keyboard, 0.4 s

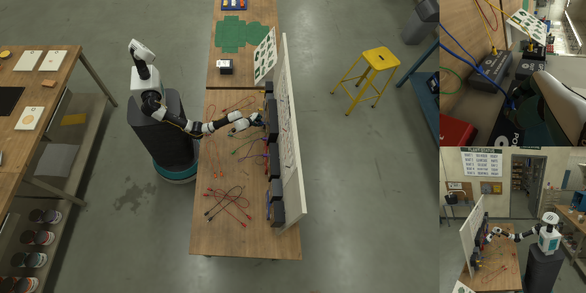R 214 1360 892, 76 65 -3, 5 -1 100, 2, tips 16 35 124, 16 60 125, 6 45 63, -10 43 56, -22 42 51. Base. Camera 1562, -4 88 47, 100 5 0

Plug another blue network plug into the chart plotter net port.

> d6 r1 x2
